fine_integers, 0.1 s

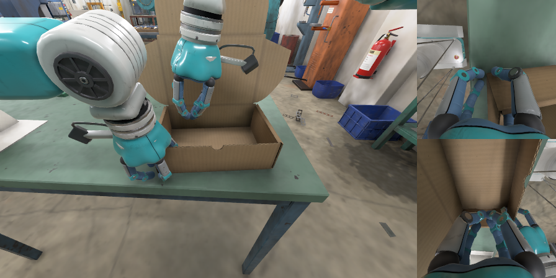R 437 36 111, 3 18 -98, -72 68 10, 4, tips 0 -9 124, 6 0 125, 0 9 125, -24 0 123. L 362 105 21, 17 1 -98, 68 72 13, 22, tips 0 21 123, 14 0 123, 0 -15 123, -24 0 123. Base. Head 0 40. Camera 162 0 269, 77 0 -64, 0 -100 0
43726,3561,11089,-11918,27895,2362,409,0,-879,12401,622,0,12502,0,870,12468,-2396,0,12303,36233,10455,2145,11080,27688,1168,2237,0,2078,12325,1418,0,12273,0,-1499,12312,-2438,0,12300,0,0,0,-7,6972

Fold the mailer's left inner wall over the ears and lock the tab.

45708,7612,11048,-11865,27938,3362,0,0,-397,12313,49,0,12208,0,149,12188,-2161,0,12258,36218,10461,2206,11083,27685,1160,1881,0,2070,12328,1086,0,12276,0,-1096,12300,-2468,0,12315,7,0,-1,-11,6972
